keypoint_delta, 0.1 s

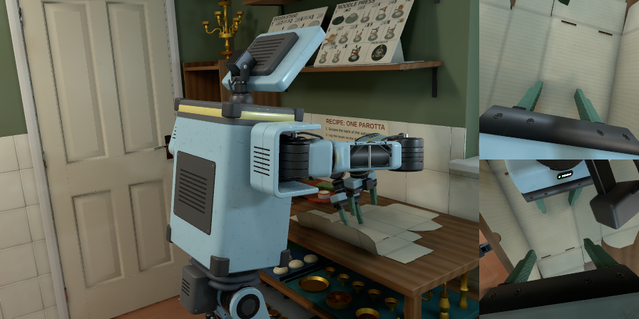R 407 537 1533, 13 99 8, 85 -16 51, 93. L 391 627 1615, 23 90 -36, -84 0 -54, 62. Base. Camera 650, -1 21 98, 100 7 0

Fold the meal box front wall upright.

R493481484501501523512498478 L491461494515502502493508529 B500500500
